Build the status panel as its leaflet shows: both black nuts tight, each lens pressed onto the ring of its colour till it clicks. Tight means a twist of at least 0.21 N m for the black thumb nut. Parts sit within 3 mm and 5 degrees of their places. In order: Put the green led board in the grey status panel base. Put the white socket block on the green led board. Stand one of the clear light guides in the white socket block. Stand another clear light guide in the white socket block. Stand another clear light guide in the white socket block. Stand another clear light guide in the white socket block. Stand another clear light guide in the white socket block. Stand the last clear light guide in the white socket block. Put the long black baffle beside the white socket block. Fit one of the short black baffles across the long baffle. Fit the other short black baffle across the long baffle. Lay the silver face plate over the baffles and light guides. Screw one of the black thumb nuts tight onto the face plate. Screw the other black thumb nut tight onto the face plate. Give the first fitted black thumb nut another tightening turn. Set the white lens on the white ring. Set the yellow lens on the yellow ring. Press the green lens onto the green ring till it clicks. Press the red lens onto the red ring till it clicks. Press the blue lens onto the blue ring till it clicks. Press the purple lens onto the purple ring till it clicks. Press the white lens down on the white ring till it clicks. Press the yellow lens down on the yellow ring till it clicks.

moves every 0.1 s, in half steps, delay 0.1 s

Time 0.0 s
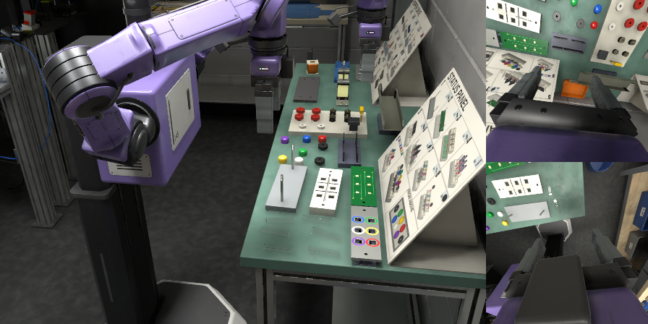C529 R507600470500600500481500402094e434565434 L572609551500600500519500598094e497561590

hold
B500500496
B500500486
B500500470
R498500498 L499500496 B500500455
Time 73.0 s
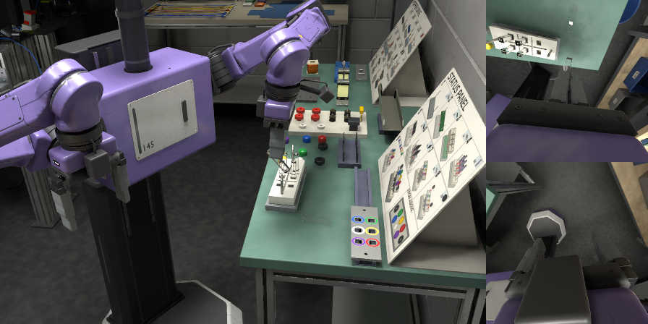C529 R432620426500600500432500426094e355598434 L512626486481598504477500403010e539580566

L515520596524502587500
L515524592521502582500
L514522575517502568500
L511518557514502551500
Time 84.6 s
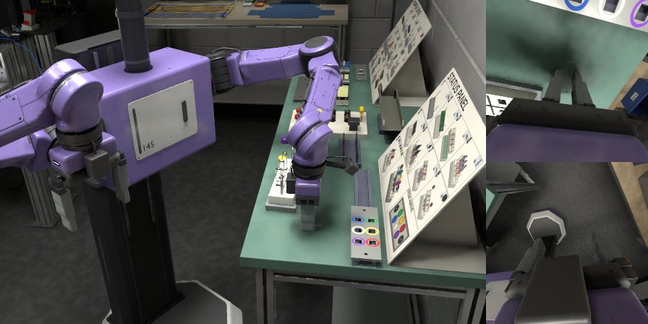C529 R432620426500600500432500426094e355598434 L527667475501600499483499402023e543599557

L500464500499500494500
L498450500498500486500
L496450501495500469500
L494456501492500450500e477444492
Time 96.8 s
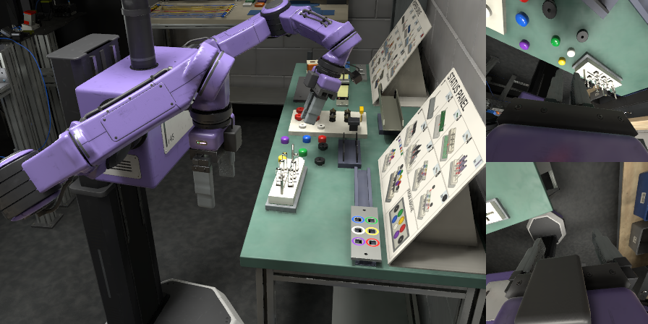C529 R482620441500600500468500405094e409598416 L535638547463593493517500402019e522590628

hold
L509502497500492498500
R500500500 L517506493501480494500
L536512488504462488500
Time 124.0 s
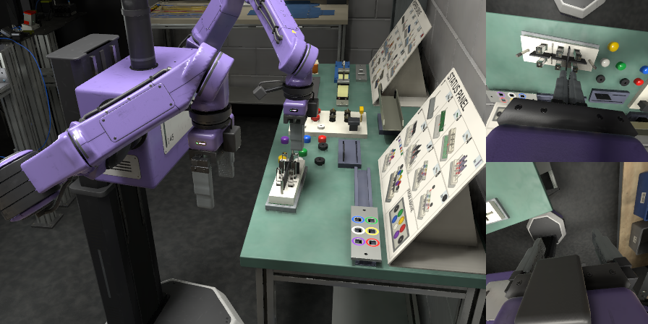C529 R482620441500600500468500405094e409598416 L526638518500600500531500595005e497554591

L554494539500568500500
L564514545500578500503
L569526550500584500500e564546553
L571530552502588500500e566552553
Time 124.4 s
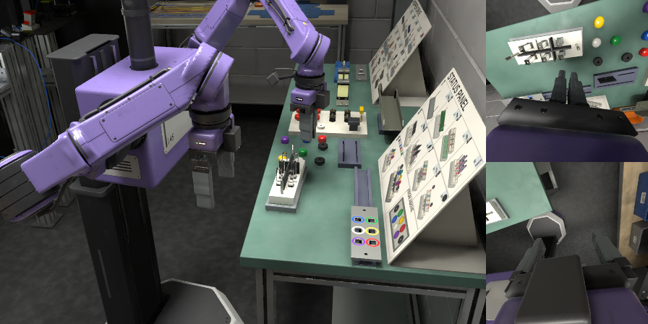C529 R482620441500600500468500405094e409599416 L535638524500600500564500577010e504558598

L571532552500588500500
L573532552500588498504
L573532552500588498500
L571530550500588498500
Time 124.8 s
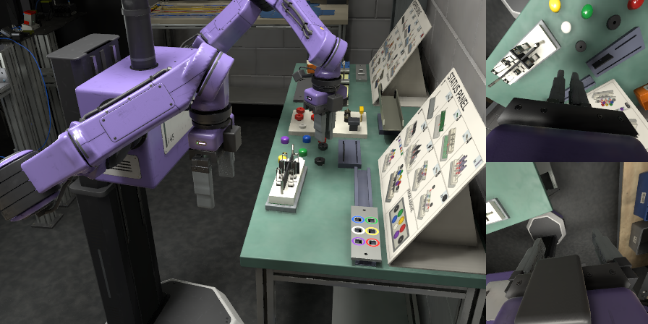C529 R482620441500600500468500405094e409598416 L546643532500600500592500539014e514567607

L569530550500586498500e542558543
L565528547500580500500e536558540
L554524539500566500500e529548531
L540518529500550500500e519536521
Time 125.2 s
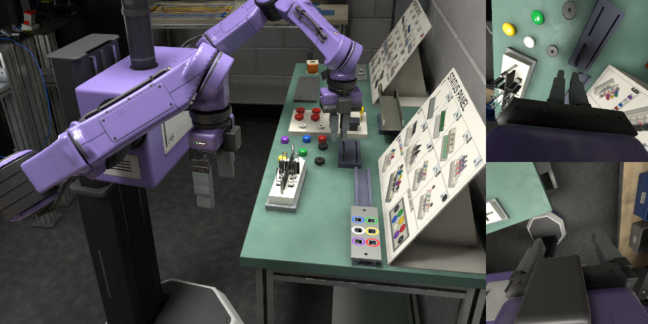C529 R482620441500600500468500405094e409599416 L556647539499600500600501497014e519575613

L523510518500532498500e510520512
Le505510507
hold
hold
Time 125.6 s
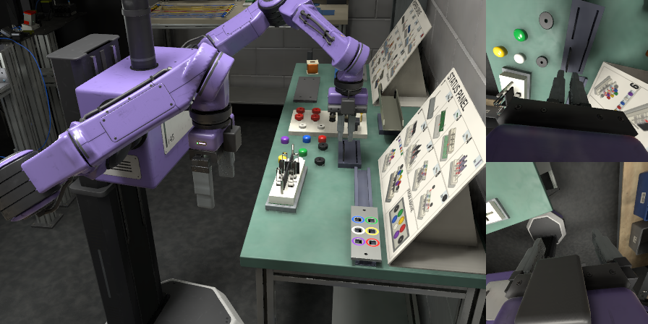C529 R482620441500600500468500405094e409598416 L559649541500600500599500483014e521578615

hold
L500514500
L500528500
L500546500
L500556500
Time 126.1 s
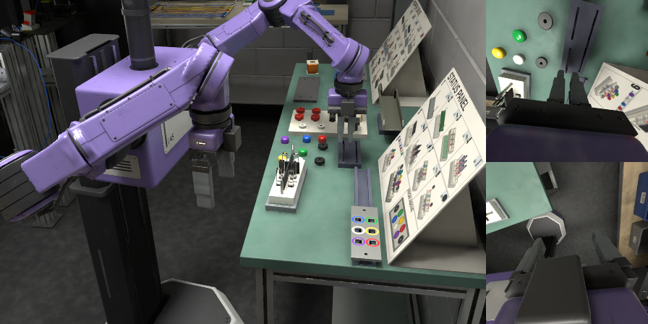C529 R482620441500600500468500405094e409598416 L559651541500600500599500483014e521579614

L500552500
L500538500
L500520500
L498510500
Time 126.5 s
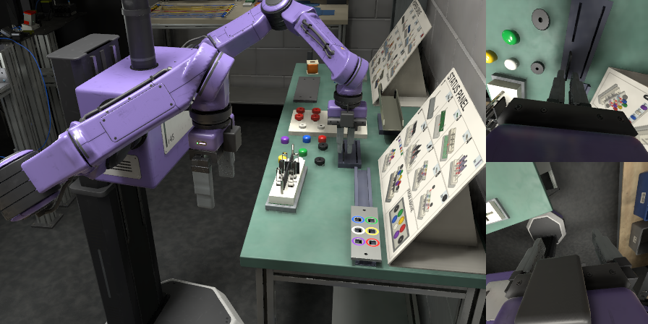C529 R482620441500600500468500405094e409598416 L559658541500600500599500483014e523581614

hold
hold
hold
hold
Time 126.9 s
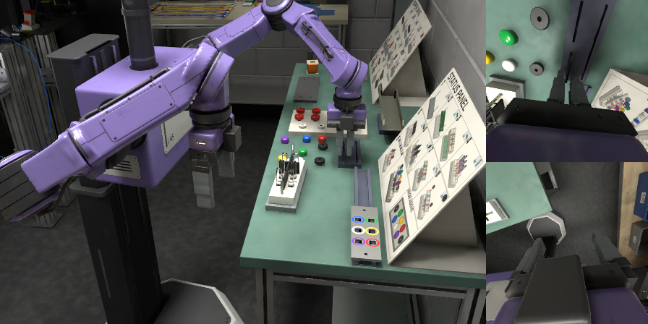C529 R482620441500600500468500405094e409598416 L559659541500600500599500483014e523581614

L500500500500500500486
hold
hold
hold
hold
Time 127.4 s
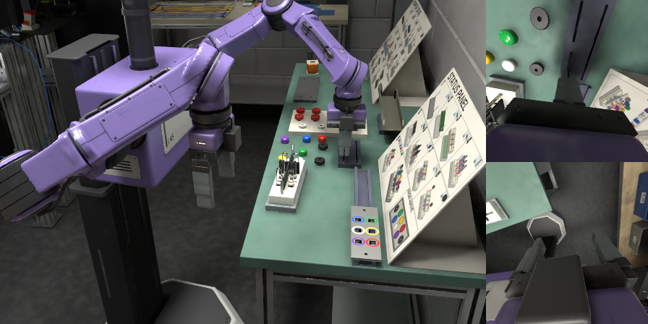C529 R482620441500600500468500405094e409598416 L559659541500600500599500483002e523581614

hold
L500492502
L500484502
L500470502
L498460500500498500500e493490503
L495446495500492500500e490482500
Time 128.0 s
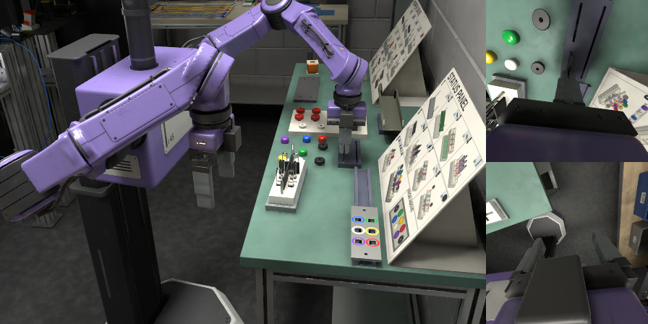C529 R482620441500600500468500405094e409598416 L559656542500600500599500483002e522580614

L486436486500484500500
L470428473500466500500
L454422458500448500500
L440422446500432502500
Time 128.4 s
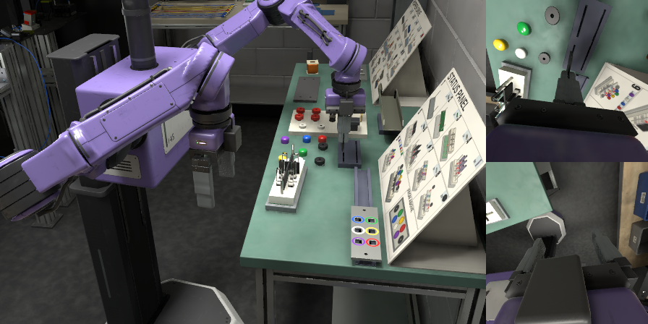C529 R482620441500600500468500405094e409598416 L555646538500600500600500497002e519574612

L431428438500422502500e454436448
L426442433500416502500e453440442
L426456433500412502500e451446439
L424472431500412502500e448450435
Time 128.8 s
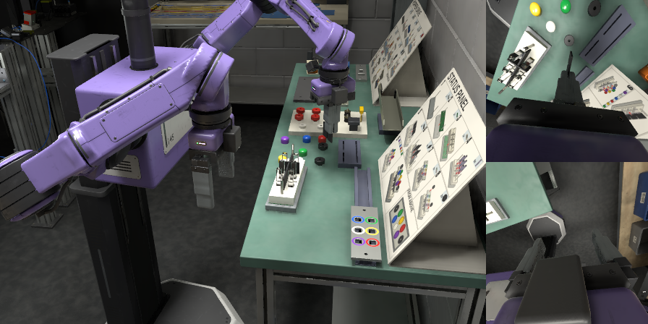C529 R482620441500600500468500405094e409598416 L545636528500600500592500539002e511564604

L424484431500412500500e446456432
L424492431500412500500
L424498433500412500500
L428498433500414500500
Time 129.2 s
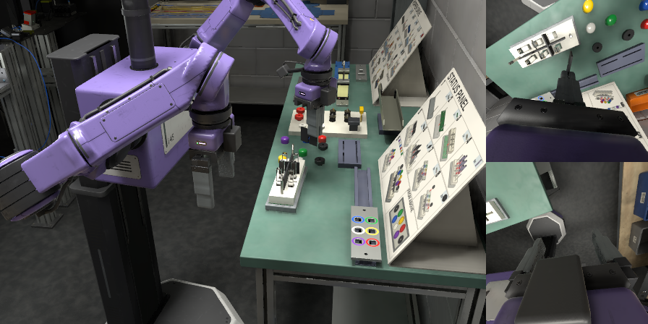C529 R482620441500600500468500405094e409598416 L533634517500600500564500577002e503558593

L431500438500420502500
L444500448500434502500
L458500461498450502500
L475500478498470500500
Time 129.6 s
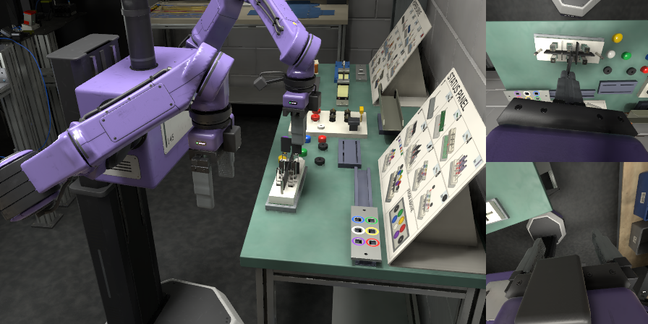C529 R482620441500600500468500405094e409598416 L524634509500600501531500595002e494555583

L487500490
hold
hold
hold
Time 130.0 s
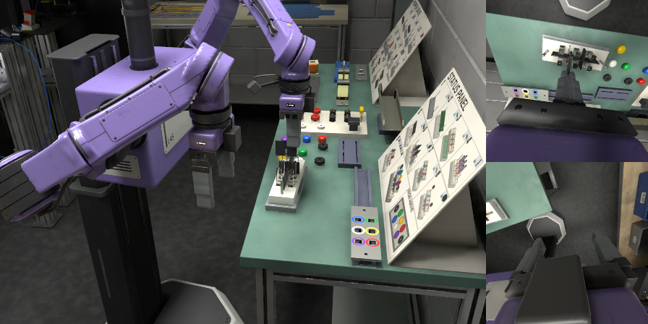C529 R482620441500600500468500405094e409598416 L522634507500600500525500597002e493554582

L502510500501500504500
L502522500503500509500
L504536501504500513500e532524489
L504544501504500513500e534526487
L504542501
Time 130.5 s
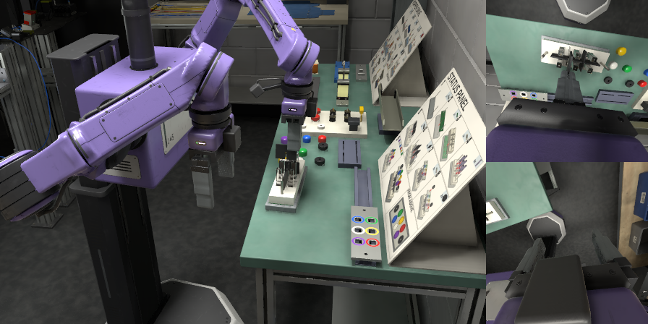C529 R482620441500600500468500405094e409599416 L523638507495600501525500597002e496557581

L502532500
L500520500
hold
hold
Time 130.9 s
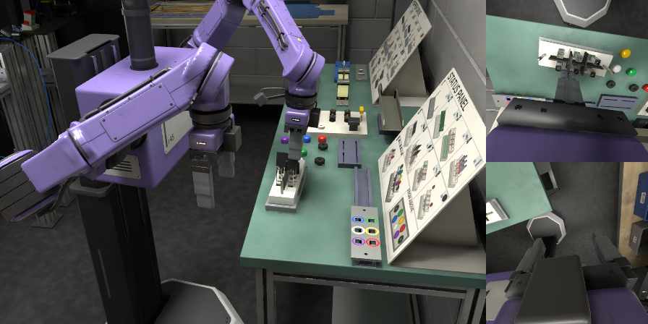C529 R482620441500600500468500405094e409598416 L523642507493600502525500597002e498558580

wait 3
L500500500
L500504500
L500508500
L500512500
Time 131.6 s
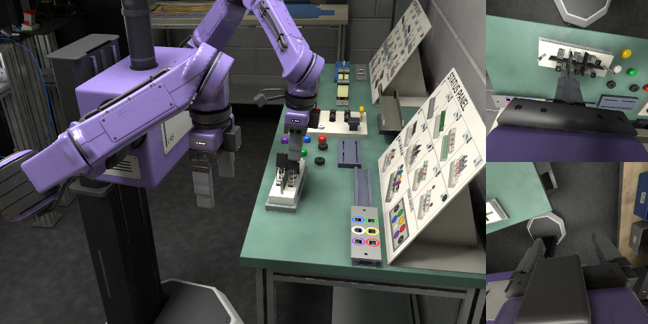C529 R482620441500600500468500405094e409598416 L523643507493600502525500597002e499559580

L500514500
L500514500
L500514500
L500514502
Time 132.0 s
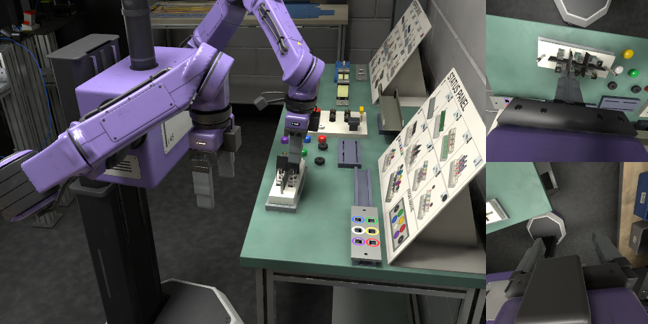C529 R482620441500600500468500405094e409598416 L523645507493600502525500597002e499559579

L500514502
L500514502
L500516500
L500516500
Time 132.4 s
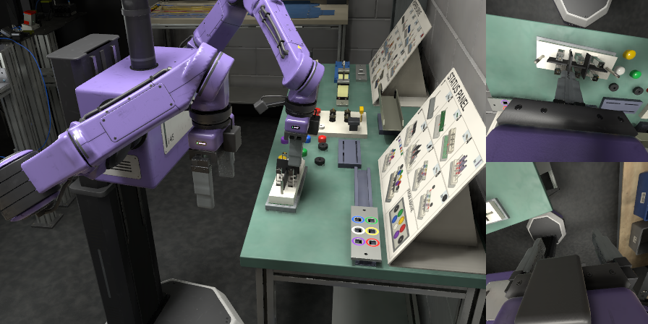C529 R482620441500600500468500405094e409598416 L523647507493600502525500597002e499560578

L500516500
L500514500
L498512500
hold
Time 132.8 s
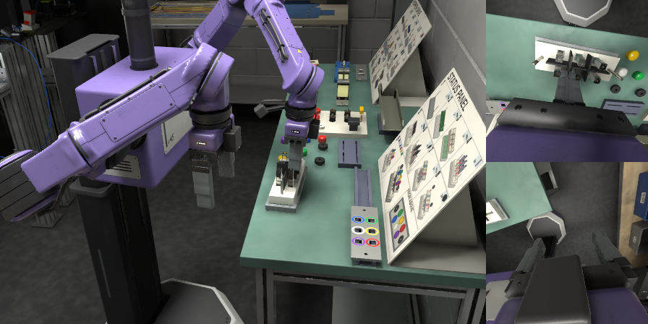C529 R482620441500600500468500405094e409598416 L523649507493600502525500597002e500560578

L500504502
L500502502
hold
hold
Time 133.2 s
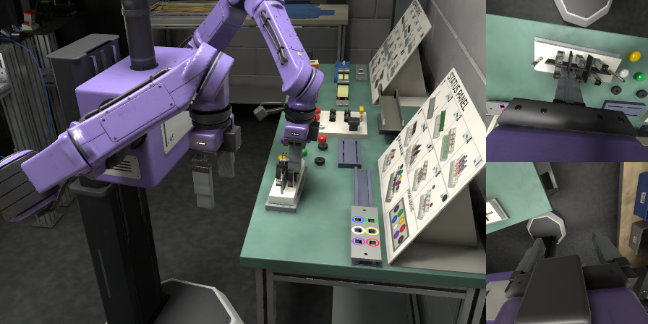C529 R482620441500600500468500405094e409598416 L523650507493600502525500597002e500560578

hold
L500500500
L500502500
hold
L502504500
L502506500
hold
L502504500
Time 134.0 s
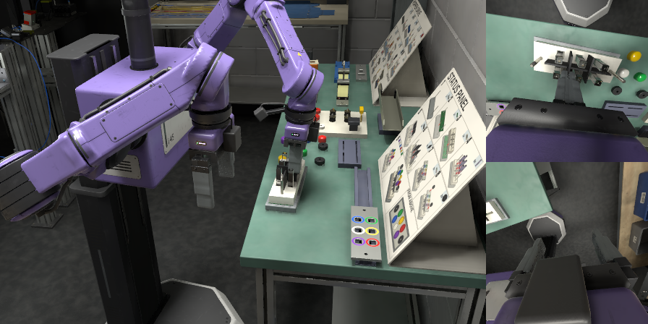C529 R482620441500600500468500405094e409598416 L523651507493600502525500597002e500561577

L502502500498500498500
L500504500499500496500
L500504500499500494500
L498504500497500491500
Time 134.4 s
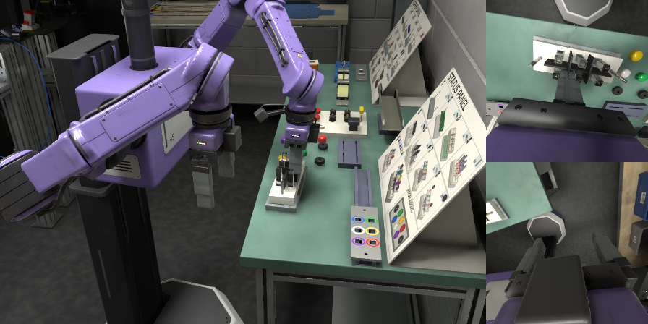C529 R482620441500600500468500405094e409598416 L523651507494600501525500597002e500560577

L498504500497500491500
L498504502
L498504502499500494500
hold
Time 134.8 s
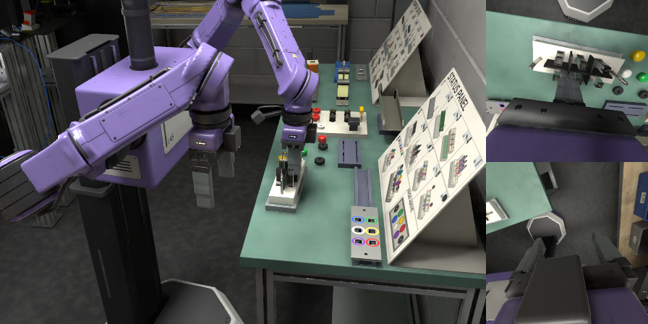C529 R482620441500600500468500405094e409598416 L523652507498600500525500597002e498559577

hold
hold
hold
hold
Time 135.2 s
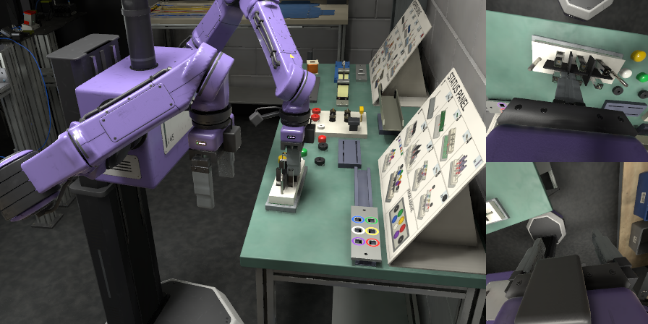C529 R482620441500600500468500405094e409598416 L523652507500600500525500597002e497559577

L500500500500500500514
L500500500500500500506
hold
hold
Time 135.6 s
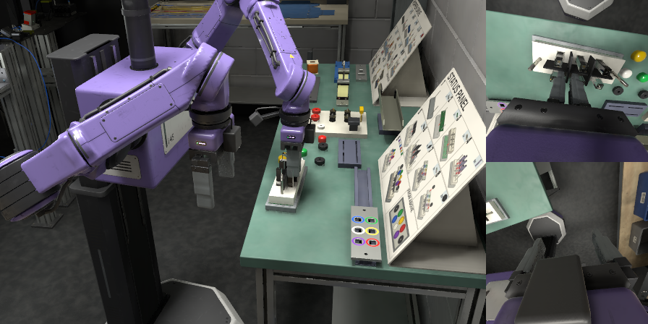C529 R482620441500600500468500405094e409598416 L523652507499600500525500597005e497559577

hold
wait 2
R513500504500490500500 L500490500
R531500509500480500500 L500478500
R560500518500460500500 L500454500
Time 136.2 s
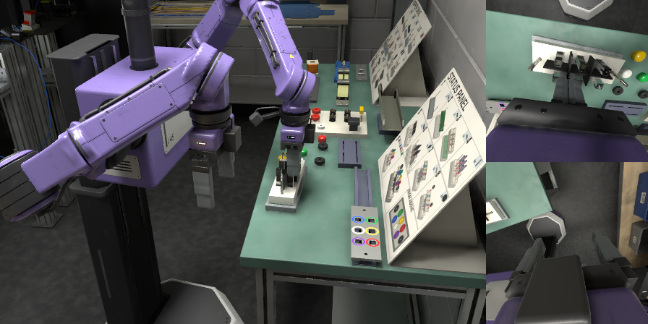C529 R482620441500600500470500405094e410597416 L523652507500600501525500597005e497558577

R587500526500444500496 L502434502
R610500534500428500500 L504416513e488478535
R623500538500420500492 L508410528
R629500541500416498500 L517420556
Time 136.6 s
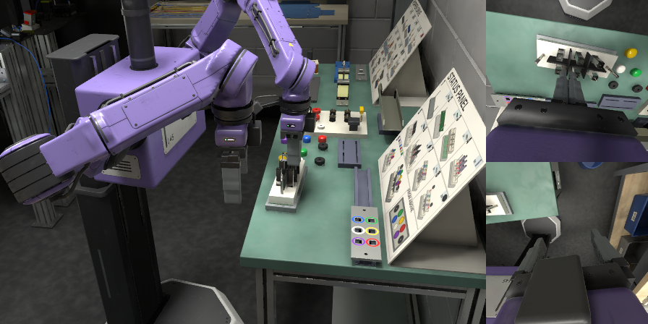C529 R495620445499600500499500400084e422588418 L523642508500600500525500597005e495555582

R633502542500414498494e623474528 L527438585
R633506542501414496500e625492530 L534458613
R631516542500414498495e626506535 L539472632
R629532539500416498500 L542478641
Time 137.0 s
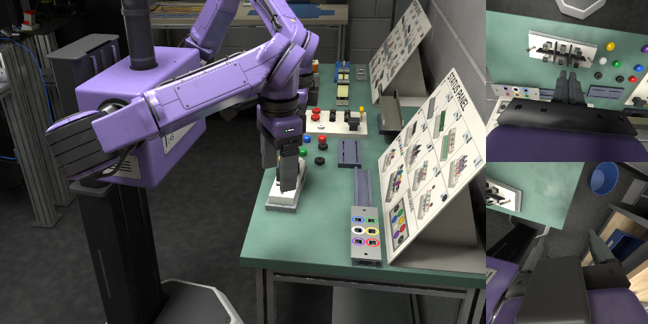C529 R515620451499600500542500409073e441585423 L527632521500600500525500597005e493551596

R624550536500418498500 L543482645
R618570535500422498500 L543482647e501510630
R610586534501428496500 L543482647e515532644
R602598531500432498500 L543484647e527556656
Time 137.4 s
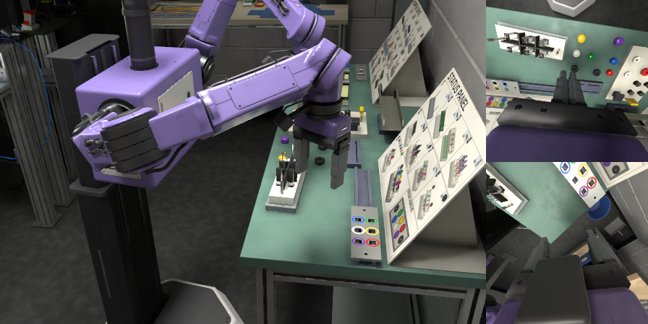C529 R534628457499600500576501435073e459590430 L533629542500600500525501597005e493552616

R596606530500438498503 L545484647e529578657
R589608527500442498500 L544486643e526592648
R579606523500448498495 L541486634e521600633
R564588519501456496500 L535490611502500498500e515590604
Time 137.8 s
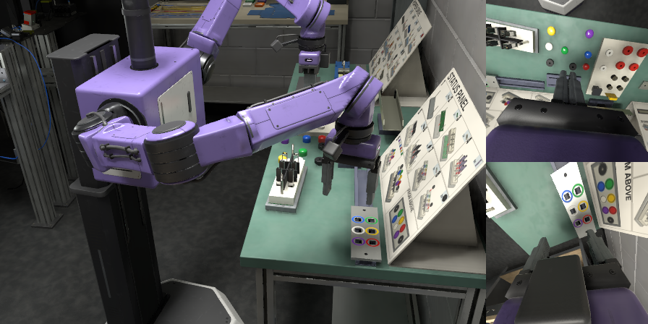C529 R548643461499600500593501464076e471600436 L539626565499600499525501597005e497565639

R547568512501468496500 L527492583e512574573
R529542507500480498500 L516496551
L508498528502500500500
L502498511
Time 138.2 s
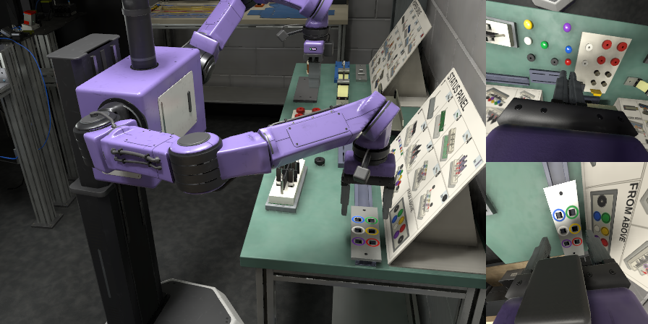C529 R556654464499600500598501480071e476606440 L543625577500600499525501597005e498574649

hold
hold
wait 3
R500514498
R500528498
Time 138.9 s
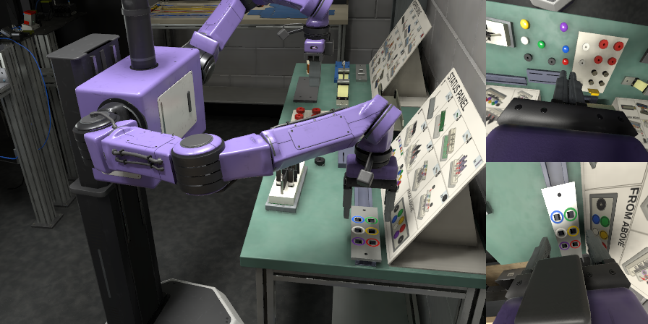C529 R556654464500600500598500481071e476606440 L543625578500600500525500597005e498574649

R498548498
R498558498
R498552498e495526493
R500538500e497526495
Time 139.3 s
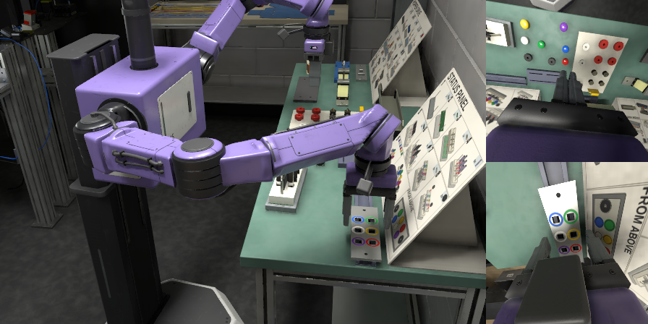C529 R556661463500600500598500481071e476609440 L543625578500600500525500597005e498574649

Re498518498
hold
R500504500
hold
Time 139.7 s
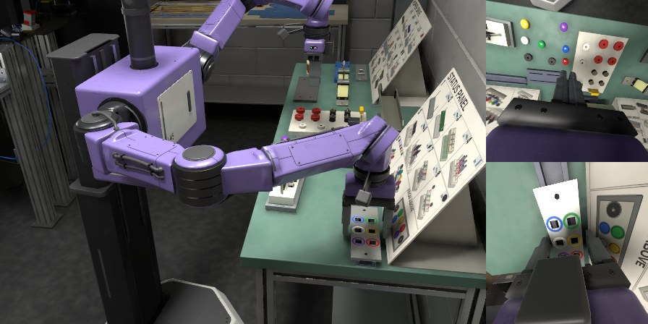C529 R556665463500600500598500481071e476611439 L543625578500600500525500597005e498574649

hold
R500502500500502500475
hold
hold
hold
